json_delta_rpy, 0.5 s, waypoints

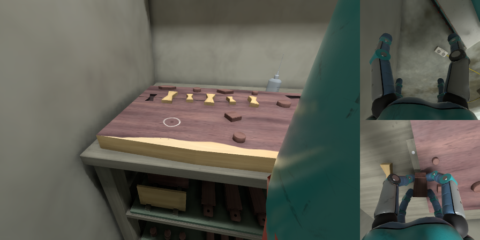R -48 -635 896, -1 0 -100, 89 -46 -1, 37, tips 0 -21 122, 24 0 122, 0 30 123, -28 0 123. L 44 375 378, 0 0 -100, 0 -100 0, 126, tips 0 73 123, 73 0 123, 0 -73 123, -73 0 123. Base. Head -52 30. Camera 132 -71 1039, 53 -68 -50, -79 -61 0

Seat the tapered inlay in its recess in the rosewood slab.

{"right": {"position": {"x": 48.3, "y": -29.9, "z": 0.3}, "rotation": {"roll": 0.2, "pitch": 0.0, "yaw": 34.5}, "grip": 0.18, "thumb": {"thumb_x": 0.0, "thumb_y": 8.2, "thumb_z": -3.3}, "index": {"index_x": -11.0, "index_y": -1.0, "index_z": -4.0}, "middle": {"middle_x": 1.0, "middle_y": -13.0, "middle_z": -4.0}, "ring": {"ring_x": 10.9, "ring_y": -1.0, "ring_z": -3.9}}, "base": {"forward": 0.1, "left": -0.1, "turn_left": 0.0}}
